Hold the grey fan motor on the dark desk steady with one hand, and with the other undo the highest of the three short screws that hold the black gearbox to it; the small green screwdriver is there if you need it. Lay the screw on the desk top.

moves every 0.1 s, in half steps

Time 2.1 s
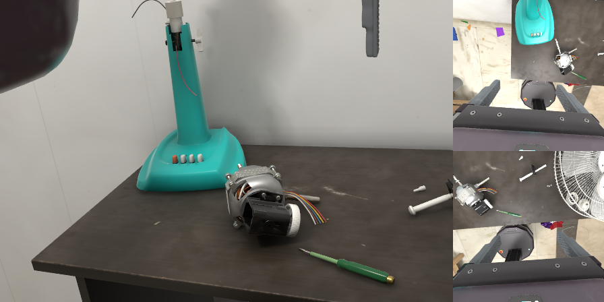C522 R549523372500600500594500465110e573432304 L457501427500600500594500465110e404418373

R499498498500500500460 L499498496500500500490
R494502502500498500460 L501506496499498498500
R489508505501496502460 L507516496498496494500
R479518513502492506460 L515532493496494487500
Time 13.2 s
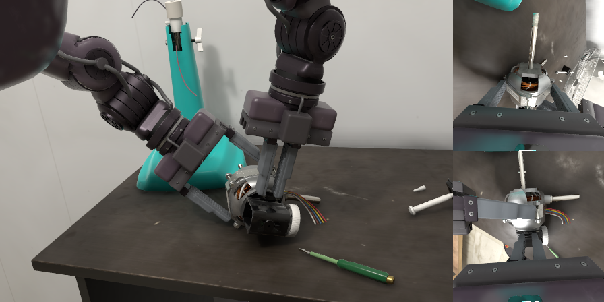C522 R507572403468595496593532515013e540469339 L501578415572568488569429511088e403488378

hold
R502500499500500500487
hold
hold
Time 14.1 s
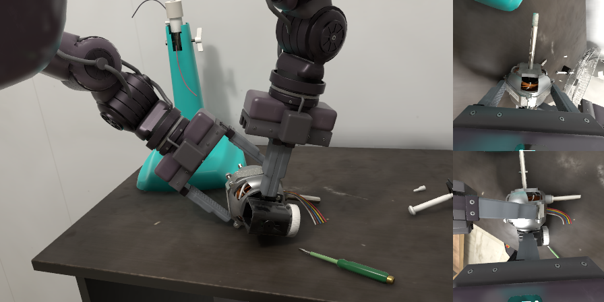C522 R507572403468595496593533515000e540469339 L501578415572568488569429511088e404488378

R493524498
R487516498
R478512496 L501522496
R469510495
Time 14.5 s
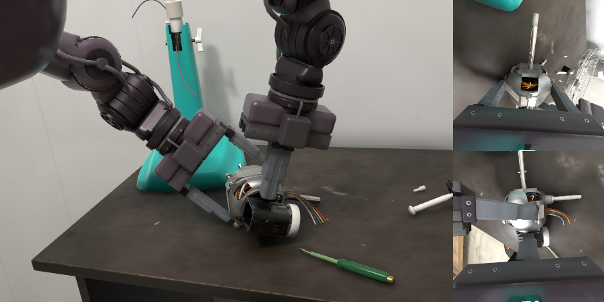C522 R506573403469595497594532514000e539470340 L501578415572568488569429511088e404488378

R462504493
R470494492
R484484495
R519492500498500501500
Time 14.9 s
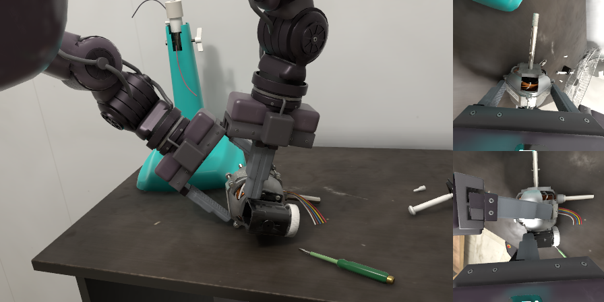C522 R501572402468595496593532515000e539468340 L501578415572568488569429511088e404488378

R539508503
R525522501 L499522496
R502526499
R487516498
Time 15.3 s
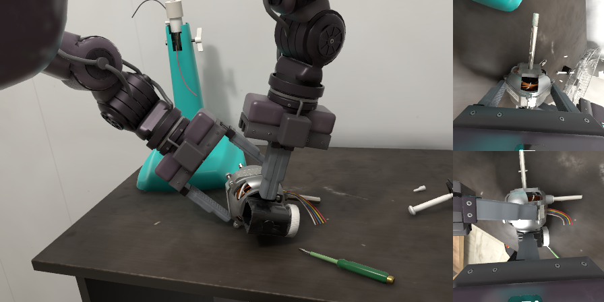C522 R507573403468595495593532515000e538470340 L501578415572569488570429510088e404488378

R478512496
R467508495 L501522496
R462504493
R473494494
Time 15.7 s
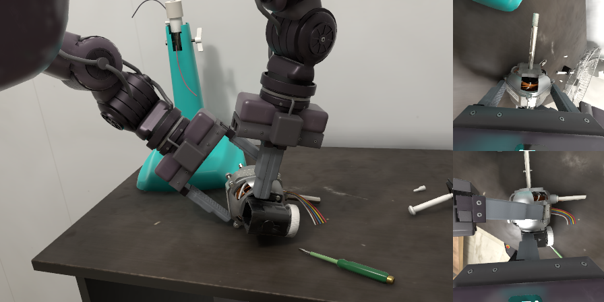C522 R504573403469595496594531514000e538470340 L501578415572569488570429510088e404488378

R490486495
R524490503
R539508503 L498522494
R525522501
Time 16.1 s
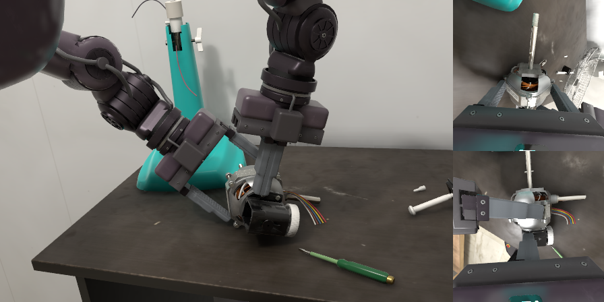C522 R505572403468595495593532515000e539469340 L501578415572569488570429510088e404488378

R502526499
R485514498 L499522496
R476512497
R467508495 L501522496
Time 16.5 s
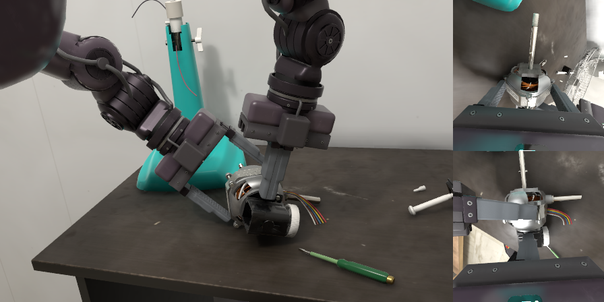C522 R506573403469595496594532514000e538470340 L501578415572569489570429510088e404488378

R465504494
R475494495
R490486495
R523490501
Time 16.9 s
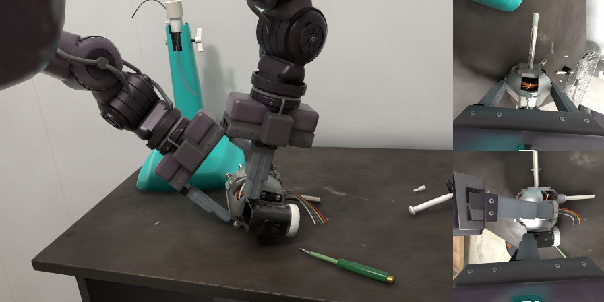C522 R501571402468595495594532515000e539469340 L501578415572568488569429511088e404488378

R539508503 L498522494
R523524501
R500526500
R485514498 L499522496
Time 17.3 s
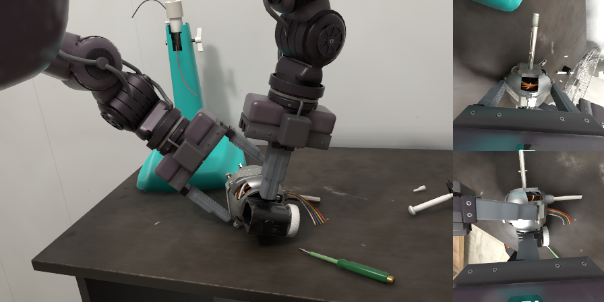C522 R507573403468595495593533515000e538471340 L501578415572569488570429510088e404488378

R479512498
R470508497 L501522496
R461504495
R471492494e499490503
